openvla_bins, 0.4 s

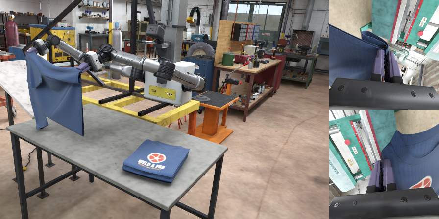R -873 -371 1714, -64 59 -49, 23 76 61, 4. L -423 -203 1329, -64 60 -49, -24 -76 -61, 6. Base. Camera 762, 7 -94 -32

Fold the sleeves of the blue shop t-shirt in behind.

145 145 153 132 141 127 3 128 150 135 131 140 127 20 128 128 128
